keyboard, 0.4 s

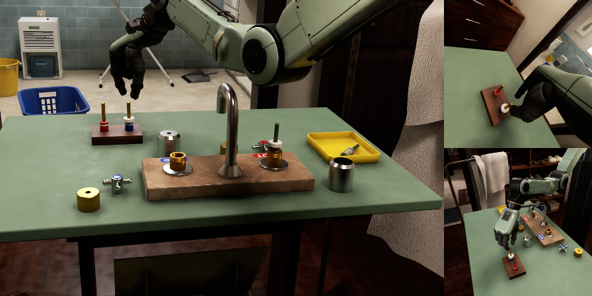R -208 354 1182, 0 100 0, -75 0 66, 10, tips 20 36 148, 21 77 150, 8 52 89, -13 48 80. Base. Camera 1278, 2 39 92, 100 -4 0

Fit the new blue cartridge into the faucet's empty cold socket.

> a5 f3 x1
